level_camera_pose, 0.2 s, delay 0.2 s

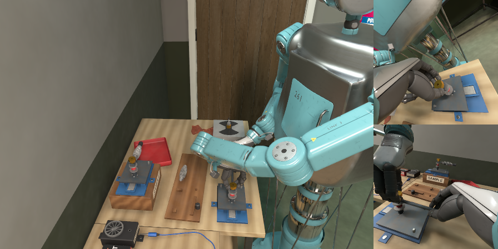R 155 739 841, -20 81 -55, -97 -12 19, 3, tips 15 38 124, 23 56 125, 7 55 126. L 140 718 731, 1 100 0, -94 1 -35, 20, tips 15 -30 124, 24 -65 125, 6 -64 125. Base. Camera 825, -2 53 85, 100 3 0
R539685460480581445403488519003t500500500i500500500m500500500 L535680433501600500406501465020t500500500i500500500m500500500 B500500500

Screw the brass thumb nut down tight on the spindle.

R539685460480581445403488519001t502509497i499495498m499495498 L535680433500600500428500430024t500503500i499498500m500497500
